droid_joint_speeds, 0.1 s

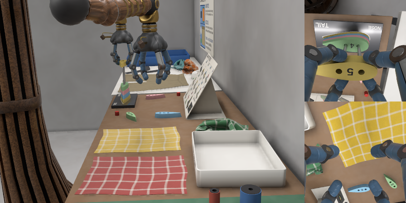R joints 93 55 -118 130 46 -94 -55, 420 -330 259, 0 0 -100, -17 99 0, 85, tips 0 -52 179, 51 0 179, 0 52 179, -52 0 179. L joints 78 71 -122 121 56 -76 -8, 464 342 237, -1 0 -100, -48 88 0, 48, tips 0 33 178, 35 2 178, -2 -34 178, -35 -1 178. Torso joints 638. Base. Camera 3 -1629 522, 29 92 -26, 95 -31 -4

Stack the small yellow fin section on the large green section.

[0.00, 0.00, 0.00, 0.00, 0.00, 0.00, 0.00, 0.57, 0.000, 0.000, 0.000, 0.000, 0.000, 0.000, 0.000, 0.000, 0.000, 0.000, 0.000, 0.000, 0.03, -0.01, -0.08, 0.00, -0.14, 0.09, -0.08, 0.83, 0.000, 0.000, 0.000, 0.000, 0.000, 0.000, 0.000, 0.000, 0.000, 0.000, 0.000, 0.000, 0.000, 0.000, 0.000, 0.00]
